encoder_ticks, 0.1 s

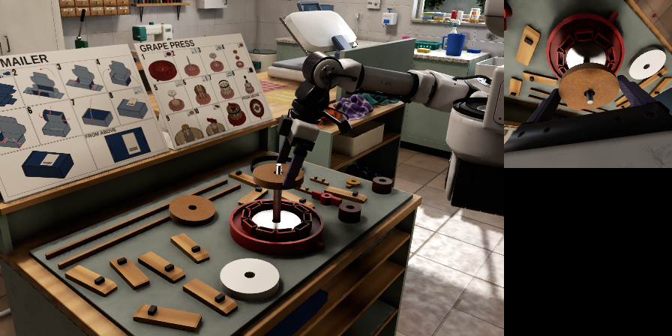R joints 76 94 -73 130 -79 84 11, 632 -20 1041, 21 20 -96, -71 70 0, 105. Torso joints 669. Base. Camera 94 712 1412, 61 -70 -37, -75 -66 2
2911,3115,1214,3528,1144,2999,2169,105,669,0,0,2048

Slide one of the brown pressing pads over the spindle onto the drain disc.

2918,3088,1156,3547,1087,2970,2170,95,669,0,0,2048
